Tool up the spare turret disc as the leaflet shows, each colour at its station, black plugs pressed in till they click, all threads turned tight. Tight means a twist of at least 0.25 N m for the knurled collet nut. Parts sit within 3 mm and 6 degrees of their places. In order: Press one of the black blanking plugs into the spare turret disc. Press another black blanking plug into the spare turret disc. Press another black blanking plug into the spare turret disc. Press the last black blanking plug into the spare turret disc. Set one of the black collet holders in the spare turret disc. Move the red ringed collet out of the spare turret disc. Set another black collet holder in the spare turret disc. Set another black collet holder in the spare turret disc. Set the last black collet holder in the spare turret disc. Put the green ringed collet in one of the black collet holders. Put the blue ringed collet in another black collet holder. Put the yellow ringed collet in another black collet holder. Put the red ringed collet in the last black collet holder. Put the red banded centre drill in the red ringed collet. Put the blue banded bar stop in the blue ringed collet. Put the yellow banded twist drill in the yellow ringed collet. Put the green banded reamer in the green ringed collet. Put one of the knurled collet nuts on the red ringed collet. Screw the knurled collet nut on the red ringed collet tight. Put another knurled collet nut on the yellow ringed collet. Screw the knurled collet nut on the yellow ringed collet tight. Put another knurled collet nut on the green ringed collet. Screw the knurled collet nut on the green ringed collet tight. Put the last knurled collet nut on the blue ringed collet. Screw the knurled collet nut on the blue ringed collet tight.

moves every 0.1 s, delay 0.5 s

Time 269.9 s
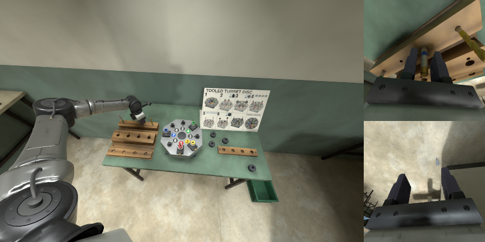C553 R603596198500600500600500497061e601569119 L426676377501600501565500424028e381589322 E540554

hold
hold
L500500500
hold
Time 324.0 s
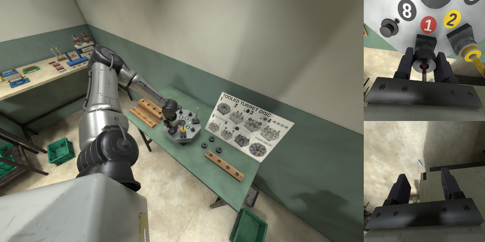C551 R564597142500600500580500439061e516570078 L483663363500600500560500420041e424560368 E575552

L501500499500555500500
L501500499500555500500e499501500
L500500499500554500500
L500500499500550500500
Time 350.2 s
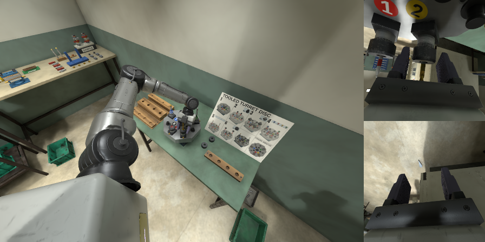C552 R565598140500600500579500439061e517571077 L503661354486582445597500476053e440579371 E575552

L500500499500494500460
L499500499500506500500
L499500500500517500460
L499500500500529500460
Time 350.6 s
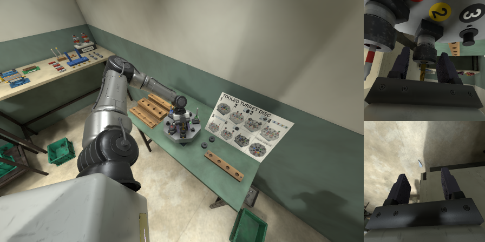C552 R565598140500600500579500439061e517572077 L503661355519582446594500534053e432571370 E575552

L498500500500539500490
L498500500499547500490
L498500500499552500490
L498500500500554499500
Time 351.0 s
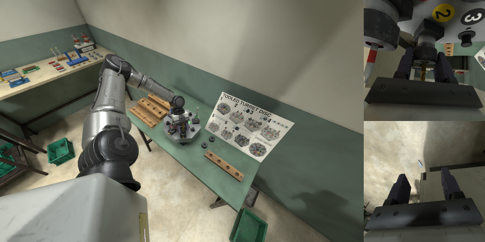C551 R564596142500600500580500439061e516570079 L501659356517582445596500529040e430570371 E575552

L498500501500555499500e528516502
L499500501499556500500
L499500502499556500500
L500500502499556500500
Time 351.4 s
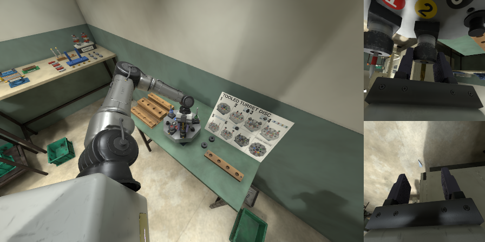C552 R565594142500600500580500440061e518568079 L500657356478582447593500463040e440577373 E575552

L500500502499555500500
L501500502499555500500
L501500502499556500500
L502500501499555500500
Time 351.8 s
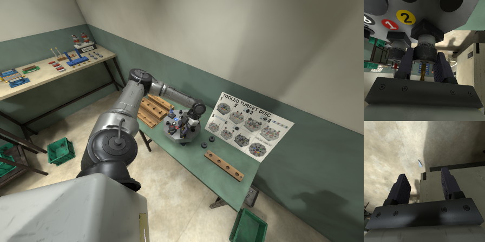C551 R564596142500600500580500439061e516570079 L500659357446582480535500406040e451586373 E575552

L502500501499555500500
L502500501499555500500
L503500500499555501500
L503500500500553501500
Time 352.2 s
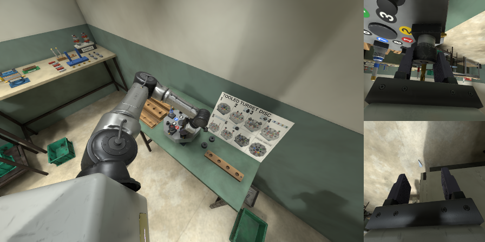C551 R564596142500600500580500439061e516570079 L500659358449582527454500411040e454589373 E575552

L502500499500550501500
L502500499500540501500
L501500498500529501513
L501500498499517501500
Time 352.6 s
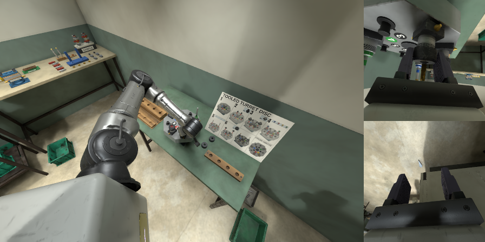C551 R564597142500600500580500439061e516570079 L501659358486582556403500474040e446585373 E575552

hold
L500500499500493501500
L499500499500482501500
L499500501500469500500
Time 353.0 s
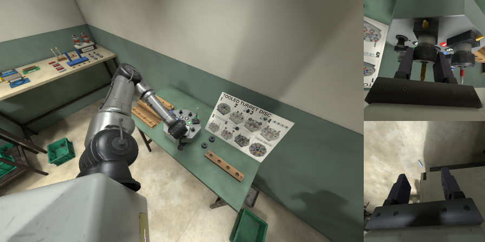C551 R564597142500600500580500439061e516570078 L501660358521581554406500535040e436577372 E575552

L499500501500459500500
L498501500500451500500e532518502
L498500499500447500500
L499499500500445500500
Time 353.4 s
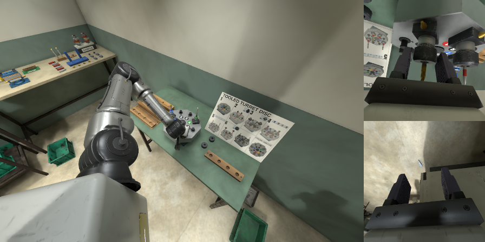C551 R564596142500600500580500439061e516570078 L501660358517582555404500529053e437578372 E575552

L498500499499445501500
L498500498500445501500
L498500498500445500500
L499500498500445500500
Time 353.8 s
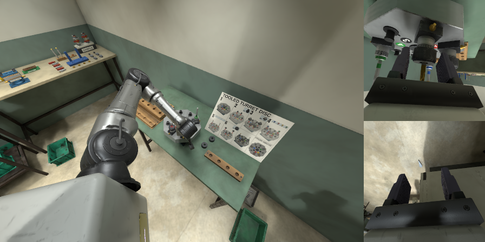C551 R564597142500600500580500439061e516570078 L500660358478582553408501461053e449586373 E575552

L499500498500445500500
L500500498500445500500
L500500498500445500500
L501500498500445500500
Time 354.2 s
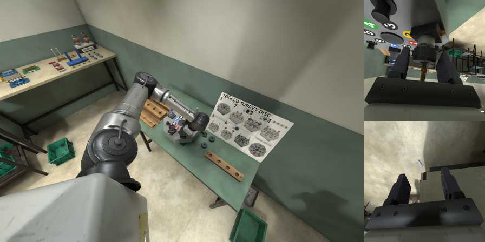C552 R565598140500600500579500439061e517571077 L502661356446582519467500406053e456590372 E575552

L501500498500446500500
L501500498500446500500
L502500499500445499500
L502500499500448499500
